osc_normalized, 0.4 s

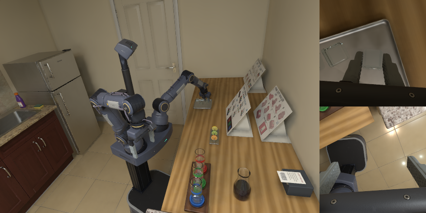R 402 -364 433, 0 0 -100, 0 -100 0, 110. L 170 834 38, 2 41 -91, 100 -5 0, 31. Base. Camera 908 -803 991, -57 67 -48, 80 59 -13

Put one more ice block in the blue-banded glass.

[0.001, 0.003, 0.001, 0.000, 0.000, 0.000, -1.00, 0.006, -0.015, 0.170, -0.003, 0.002, -0.014, 0.53, 0.000, 0.000, 0.000]
